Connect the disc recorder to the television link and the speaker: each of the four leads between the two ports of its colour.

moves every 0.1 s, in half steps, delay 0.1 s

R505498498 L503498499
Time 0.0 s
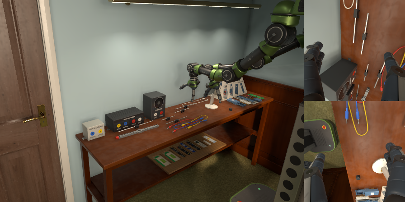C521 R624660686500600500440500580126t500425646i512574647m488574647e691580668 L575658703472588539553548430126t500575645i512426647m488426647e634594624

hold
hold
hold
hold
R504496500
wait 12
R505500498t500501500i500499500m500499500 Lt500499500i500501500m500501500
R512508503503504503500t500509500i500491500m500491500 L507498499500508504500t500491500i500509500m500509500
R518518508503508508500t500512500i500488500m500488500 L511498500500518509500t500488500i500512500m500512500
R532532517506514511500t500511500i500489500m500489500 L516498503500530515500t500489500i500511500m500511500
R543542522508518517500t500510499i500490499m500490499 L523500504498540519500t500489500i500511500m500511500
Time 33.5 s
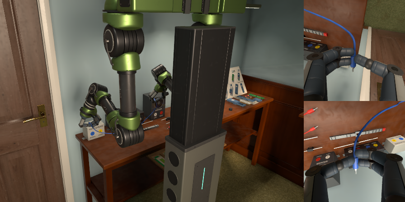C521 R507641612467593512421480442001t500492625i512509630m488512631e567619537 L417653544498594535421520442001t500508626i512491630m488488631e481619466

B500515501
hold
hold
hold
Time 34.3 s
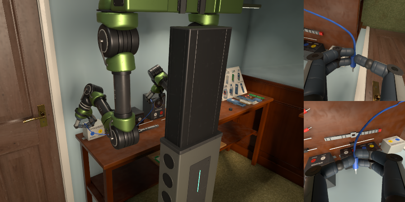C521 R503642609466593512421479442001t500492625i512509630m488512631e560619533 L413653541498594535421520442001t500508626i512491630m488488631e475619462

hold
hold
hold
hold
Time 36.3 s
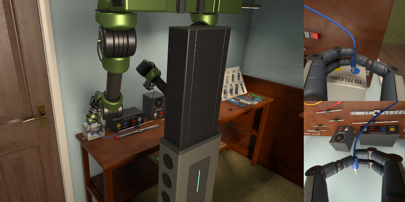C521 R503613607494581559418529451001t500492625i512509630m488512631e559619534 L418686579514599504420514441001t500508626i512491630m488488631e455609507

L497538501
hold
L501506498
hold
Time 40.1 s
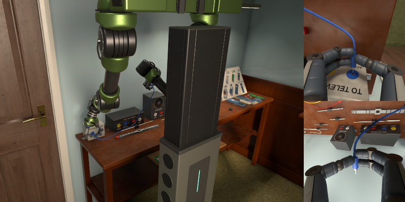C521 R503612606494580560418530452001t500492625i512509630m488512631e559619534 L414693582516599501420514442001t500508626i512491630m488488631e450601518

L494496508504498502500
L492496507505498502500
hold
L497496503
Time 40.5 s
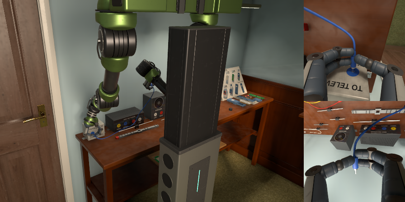C521 R503612607494580560418530452001t500492625i512509630m488512631e559619534 L413693584516599502420514442001t500508626i512491630m488488631e449600520

hold
hold
L495494506505502504500
L491492511509502509500
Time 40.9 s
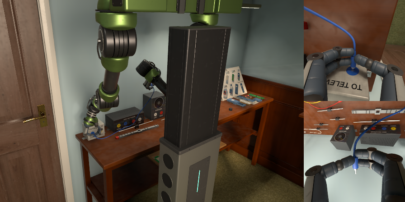C521 R503612606494580560418530452001t500492625i512509630m488512631e559619534 L412693584515599503420514442001t500508626i512491630m488488631e449600520

L485492518516504514500
L480490524519506515500
L477488531518506515500
L476488533513504510500
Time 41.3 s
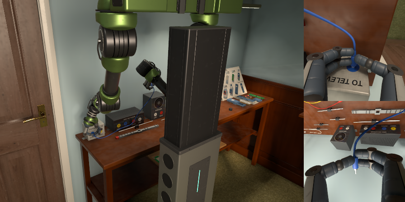C521 R504612606494580560418530452001t500492625i512509630m488512631e559619534 L411693586510599509418513445001t500508626i512491630m488489631e450603517

L474488534510502507500
hold
hold
L479490526
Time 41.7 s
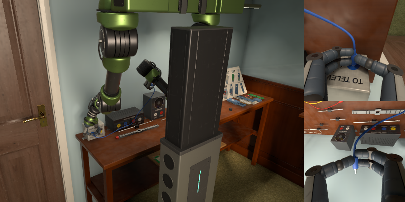C521 R504612606494579560418530452001t500492625i512509630m488512631e559619534 L410693586507599512417513446001t500508627i512491630m488489631e451603516

L489494515
L498496504
L499496502
hold
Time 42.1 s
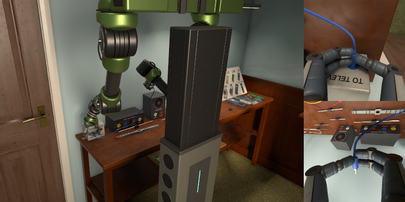C521 R504612606494580560418530452001t500492625i512509630m488512631e559619534 L410692587506599514417513446001t500509627i512491630m488489631e451604514

hold
hold
hold
L500498500t500481484i500518488m500519486
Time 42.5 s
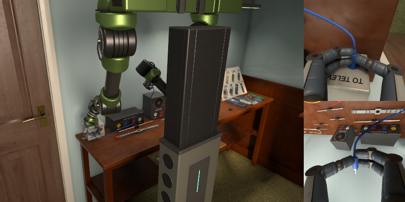C521 R503612607494580560418530452001t500492625i512509630m488512631e559619535 L410692587506599514417513446001t500509627i512491630m488489631e452605513

L503498499t500491493i500508494m500509493
L503498497t500505501i500496499m500497498
L503496497t500510503i500491501m500493500
Lt500512503i500490501m500492500
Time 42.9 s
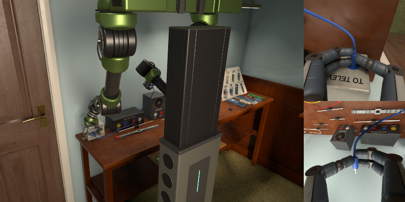C521 R503612607494580560418530452001t500492625i512509630m488512631e559619534 L411692587506599514417513446004t500510626i512490629m488488630e452606513

L502496496
L502494496t500503501i500497500m500497500
R502500496 L502490496
R501514494494498499500 L501480498i500501500
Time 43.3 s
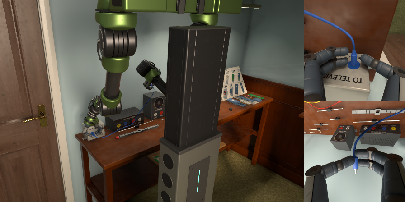C521 R503612606494580560418530452001t500492625i512509630m488512631e559619534 L411692586506599514417513446021t500520629i512481630m488482631e453606512

R500528489488496497500 L501468498
R500546485482492496500 L509450484498500499500
R499560482477490496500 L518432466496498500500
R497584477468488494500 L521414439494496499500
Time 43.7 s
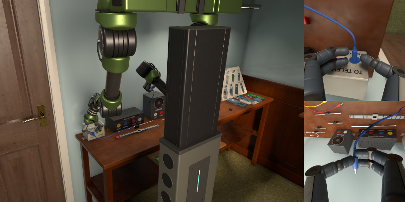C521 R503617605494584554420528448001t500492625i512509630m488512631e560619534 L411686585506599514417513446020t500519630i512482630m488481631e454607510

R494606471459488493500 L517402420494494499500
R477628472449488492500 L504404405
R458642481442490493500 L491416399498494499500
R429638505443494496500 L479434405500494500500
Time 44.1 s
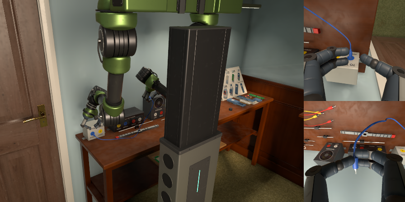C521 R501636601494594533424517437001t500492625i512509630m488512631e562619533 L413671573506599512418511444020t500519630i512482630m488481631e458613498

R406628528446498498500 L475450414502494501500
R393612546452502498500 L473460424504494502500
R392602554458504501500 L475466434504494502500
R401596554464504501500 L477470439503496503500
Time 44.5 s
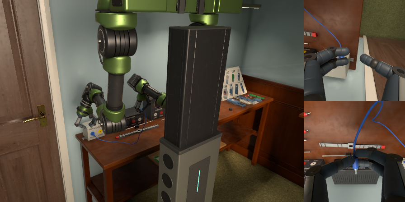C521 R486657605496600503425499434001t500492625i512509630m488512631e548618542 L409663559505599513420512441020t500519630i512482630m488481631e460616487

R411594550472504503500 L480472443503496503500
R427600546479504503500 L483476446503496503500
R442606542486504502500 L483476451505496504500
R461606533 L483480455
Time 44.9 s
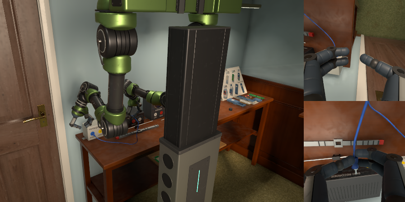C521 R471673613495599487424488437001t500492625i512509630m488512631e531612555 L405659550503599516421512440020t500519630i512482630m488481631e462618481

R477600522 L485480460504498502500
R490582513 L489484466504498502500
R497562507 L491486472
R498536504 L496490480501498503500
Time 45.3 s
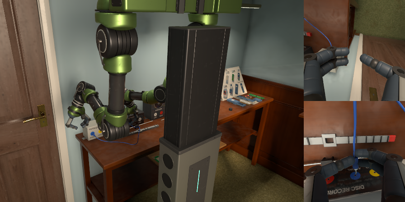C521 R467689617495599484423486438001t500492625i512509630m488512631e522607563 L402656544502598518422512439020t500519630i512482630m488481631e464618477

hold
hold
R503500499
hold
hold
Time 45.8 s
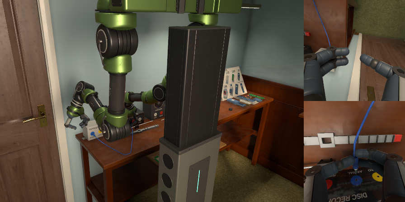C521 R467693617495599485423486437001t500492625i512509630m488512631e520606564 L402655542501598518422512438020t500519630i512482630m488481631e465618475

hold
hold
R503498499
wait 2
R502498501
R498500504
R495500506499498502500
R493500510
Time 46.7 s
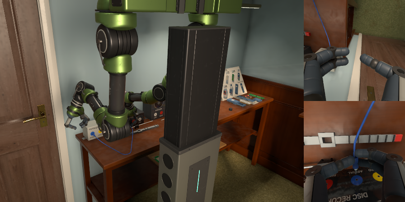C521 R467693618495599485423486437001t500492625i512509630m488512631e520605565 L402655542501598518422512438020t500519630i512482630m488481631e465618475

R493500510
R493500510
R493498510
R493498510
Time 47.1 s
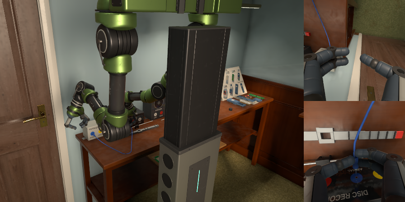C521 R465693619494599484424486437001t500492625i512509630m488512631e518604566 L402655542501598518422512438020t500519630i512482630m488481631e465618475

R493498510
R491498509
R494498508
R494496508504500502500
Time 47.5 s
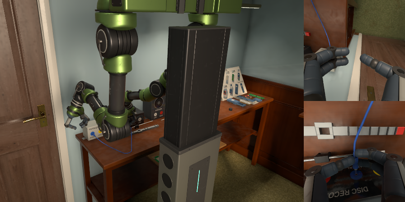C521 R464693621494599484424486437001t500492625i512509630m488512631e516602569 L402655542501598518422512438020t500519630i512482630m488481631e465618475

R494496508505500504500
hold
hold
hold
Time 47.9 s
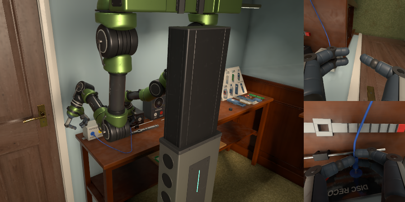C521 R463693622493599486424486437001t500492625i512509630m488512631e515601569 L402655542501598518422512438020t500519630i512482630m488481631e465618475

hold
R494494508505500502500
R492494514509500504500
R486492522516498509500
R482490525518496513500
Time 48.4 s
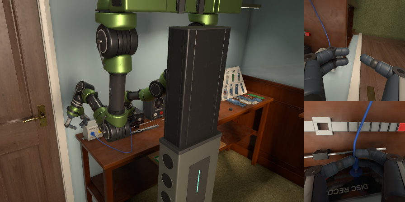C521 R462693623492599488424486436001t500492625i512509630m488512631e516601569 L402655542501598518422512438020t500519630i512482630m488481631e465618475

R478488529518496515500
R474486534514496513500
R474486534 L499500502
hold
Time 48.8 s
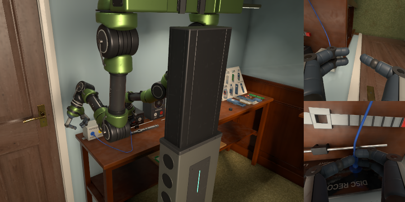C521 R461693625487599495426487434002t500492626i512510629m488512631e518604567 L402655542500598518422512438020t500519630i512482630m488481631e465618475

hold
R481490527
R490494513
R499496502
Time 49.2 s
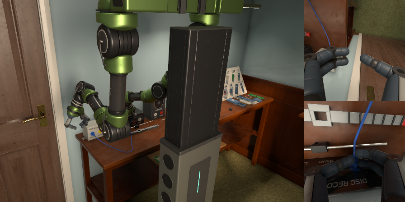C521 R461693625486599496427487433001t500492626i512510630m488511631e518604566 L402655542500598518422512438020t500519630i512482630m488481631e465618476

R500498500
R500498500
hold
hold
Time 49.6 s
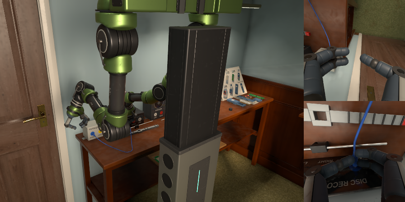C521 R461693625485599497427487433001t500492626i512510629m488511631e520605565 L401655543501598518422512438020t500519630i512482630m488481631e465618476

hold
hold
R500498500t500518485i500483489m500481487
Rt500508494i500493495m500491493
R503496499t500494502i500504500m500503499
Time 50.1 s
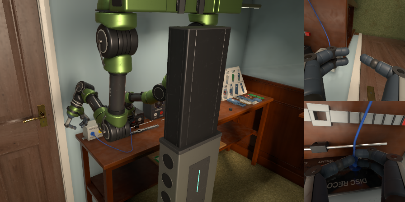C521 R461693625485599497427487433001t500492626i512509629m488511631e520605565 L402655542501598518422512438020t500519630i512482630m488481631e465618475

Rt500489504i500509501m500507500
R503496499t500488504i500510501m500508500
R503496497i500507502
R503494497t500497501i500502501m500502500
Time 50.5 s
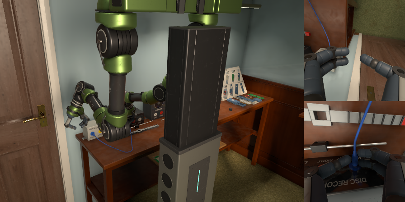C521 R461692625485599497427487433016t500483629i512516630m488516630e521606564 L402655542501598518422512438020t500519630i512482630m488481631e465618475

R503490497 L503498499500498500500
R502486501t500501500 L502500496505490498500
R499480502500502500500 L502500496511478496500
R503464497500500500500 L500502496518464495500
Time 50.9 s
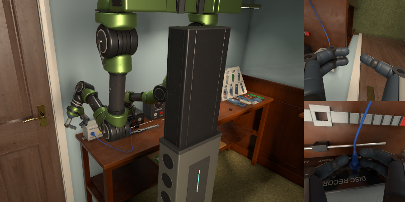C521 R461691625485599497427487433021t500480630i512518631m488518630e521606564 L402655542501598518423512437020t500519630i512482630m488481631e465618475

R509448484501496498500 L500502496523452493500
R521434463502484496500 L501502494528440491500
R528426447503474497500 L501500492534430489500
R526426442507462499500 L500500489534424487500
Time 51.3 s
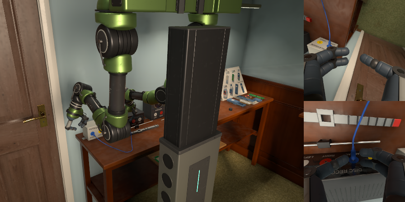C521 R462684623486599497429488431020t500481630i512518631m488518630e525609561 L401656542499595530441523423020t500519630i512482630m488481631e466619474

R521430444511454500500 L500502489535422485500
R516438450513446501500 L499502493535420485500
R512448455514442504500 L501502494533420484500
R508456458515438505500 L500500496532418484500
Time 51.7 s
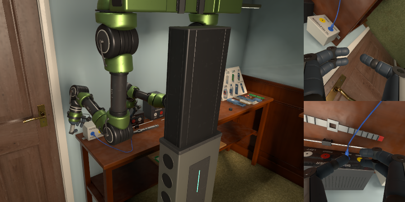C521 R465673614486599499447492416020t500481630i512518631m488518630e535614551 L401656541489588546481543412020t500519630i512482630m488481631e468619470

R506460459516436507500 L501500494531418481500
R506462459518436508500 L501498492529418480500
R506464459520436509500 L501496492530418478500
R504468458520436509500 L501494494526418477500
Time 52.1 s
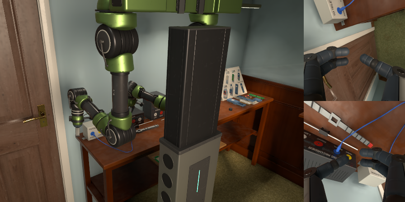C521 R466666608483599503480499402020t500481630i512518631m488518630e545618543 L400656541475581552525558422020t500519630i512482630m488481631e471619467

R503468460523436508500 L501494494525420474500
R501470459523436508500 L499492493522420471500
R503470460524436509500 L499492493523420469500
R503470460524438509500 L499490493521420468500
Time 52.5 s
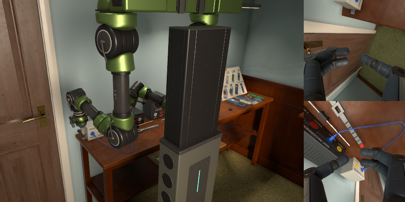C521 R466661601477597507516511402020t500481630i512518631m488518630e556619536 L400655540462578549563561452020t500519630i512482630m488481631e473619465

R503470460524440509500 L501488494519420467500
R504472462524446509500 L501488494517426468500
R502476466522452510500 L501490494515436472500
R502482472518462508500 L500492496511450476500
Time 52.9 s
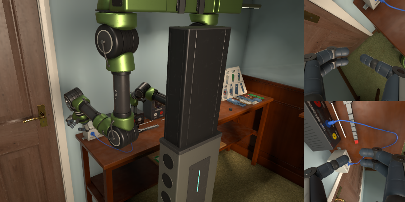C521 R466656595470595512547526416020t500481630i512518631m488518630e566618530 L399653539457581540587550493020t500519630i512482630m488481631e474619465

R502484481513472506500 L500494496507462484500
R501490487507484503500 L501496498505478489500
R502494495504492502500
R502498496 L503498499501496498500
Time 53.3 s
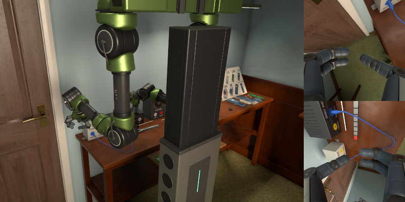C521 R466653591464592514561534428020t500481630i512518631m488518630e571618527 L399652538457584533590539517020t500519630i512482630m488481631e474619465

hold
hold
hold
hold
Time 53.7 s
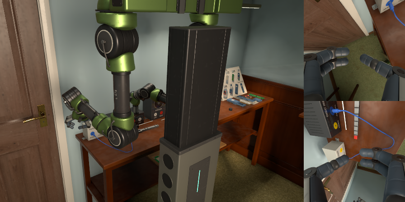C521 R466653591464592514561535429020t500481630i512518631m488518630e571618527 L399652538457584533590538518020t500519630i512482630m488481631e474619465

hold
R501500498
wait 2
R503500499 B501498499
B502492497
B504483495
R505500502 B506474492
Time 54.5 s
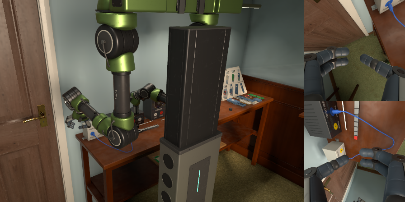C521 R467653592464592514561535429020t500481630i512518631m488518630e572618528 L400652539458584533591538518020t500519630i512482630m488481631e474619467

B509466489
B511458486
B512451484
B513446483
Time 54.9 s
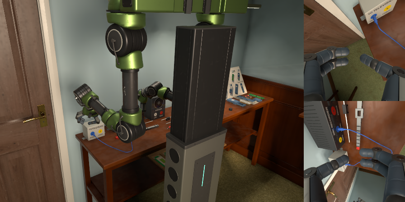C521 R480653605464592515559535427020t500481630i512518631m488518630e583618538 L411652555459584534591538515020t500519630i512482630m488481631e483619480

B514441481
B515438480
L503498499 B515435479
B516434479
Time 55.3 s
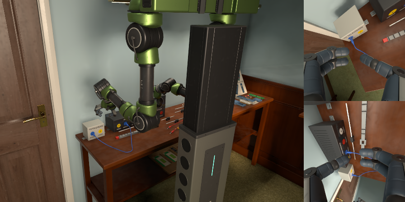C521 R504653628465592517555535424020t500481630i512518631m488518630e603618555 L432652582461584537592538510020t500519630i512482630m488481631e500619503

B516434478
B516435479
B515437480
B514441481
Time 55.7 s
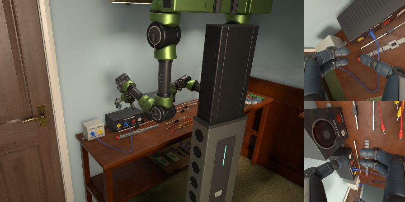C521 R533654653466592519549535420020t500481630i512518631m488518630e626618573 L459652611463584539592539504020t500519630i512482630m488481631e520619527

B512446482
B511452484
B510458486
B509466489
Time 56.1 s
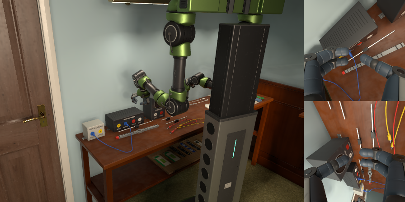C521 R559654671467592521545535418020t500481630i512518631m488518630e647618586 L482652634465584541592539499020t500519630i512482630m488481631e539619547

B507474492
B505483494
B502491497
hold
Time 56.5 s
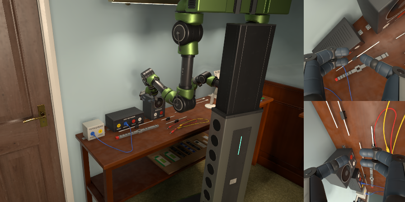C521 R572654680468592522543535416020t500481630i512518631m488518630e658618593 L494652645466584542592539496020t500519630i512482630m488481631e548619556

hold
hold
hold
hold
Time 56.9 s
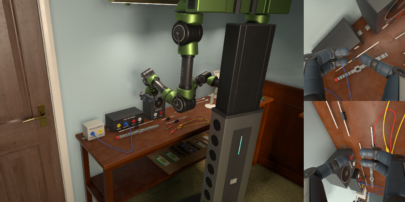C521 R571653680468592522543535416020t500481630i512518631m488518630e658618593 L494652645467584542592538496020t500519630i512482630m488481631e549619556

hold
hold
hold
hold
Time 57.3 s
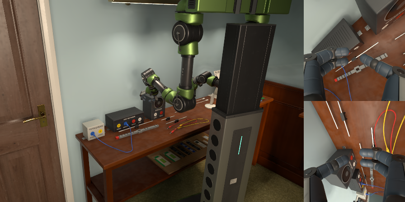C521 R572654680468592522543535416020t500481630i512518631m488518630e658618593 L494652645467584542592539496020t500519630i512482630m488481631e549619557

hold
hold
hold
R495510482498494495500 L509502491499498497500
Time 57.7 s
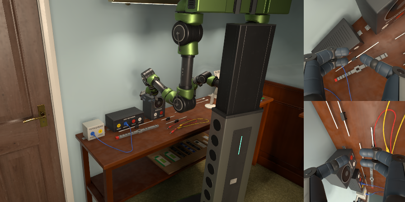C521 R572653680468592522543535416020t500481630i512518631m488518630e658618593 L494652645467584542592538496020t500519630i512482630m488481631e549619557

R486524463496488489500 L515508481
R474542436493478481500 L525514465496496494500
R466556416491470476500 L533520456497494492500
R458574395488462468500 L540526446496492489500
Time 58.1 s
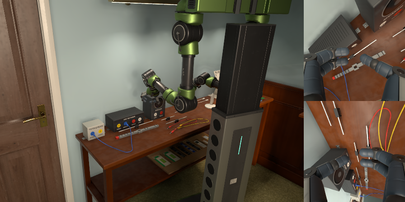C521 R569658674473595517551530419020t500481630i512518631m488518630e659618594 L497654642468586540593536497020t500519630i512482630m488481631e550619555

R454588384487458466500 L547530440494492489500
R454606384487458466500 L548532438492492488500
R459618396487462470500 L547530440492492488500
R471622423490472478500 L538524449493492490500
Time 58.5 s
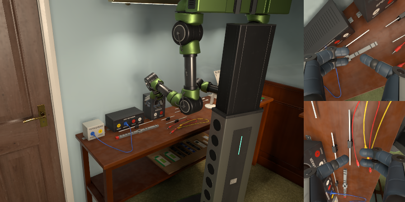C521 R562673656489599507572513432020t500481630i512518631m488518630e657618598 L504659632472589536595530500020t500519630i512482630m488481631e556617547

R482618452 L532518459495494491500
R494600475498492495500 L521512472
R499578488498496499500 L515508482
R502548496 L509504489
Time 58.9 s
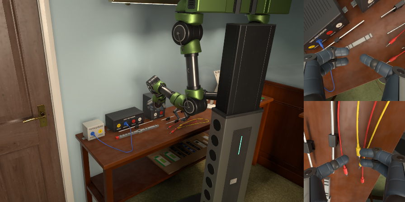C521 R559692648497600503579504439020t500481630i512518631m488518630e652619601 L508662626475591533597526502020t500519630i512482630m488481631e561616542

hold
L503500497500498500500
hold
hold
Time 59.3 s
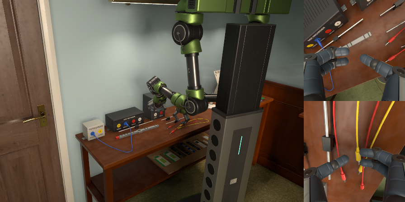C521 R559696648496600502579504439020t500481630i512518631m488518630e651619602 L509663625475591533597526503020t500519630i512482630m488481631e562616541

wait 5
R500502500
R500506500
R500510500
R501512498
